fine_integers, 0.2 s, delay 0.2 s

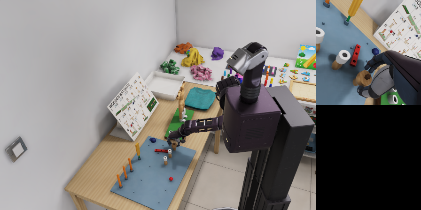R 297 -400 53, 0 0 -100, 85 -52 0, 39, tips 12 14 104, 20 65 105, 5 65 105, -8 34 55, -18 33 50. Base. Camera 392 758 1335, -1 -77 -63, -99 8 -8
29681,-40047,5294,-27403,-15349,-28,3875,1234,1372,10382,2005,6487,10503,549,6529,10495,-846,3427,5513,-1806,3313,5016,0,0,0

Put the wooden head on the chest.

29677,-40034,5038,-27408,-15350,-27,2747,1309,2053,10392,2004,6025,10502,548,6064,10494,-851,3446,5522,-1773,3275,4977,-9,-5,0
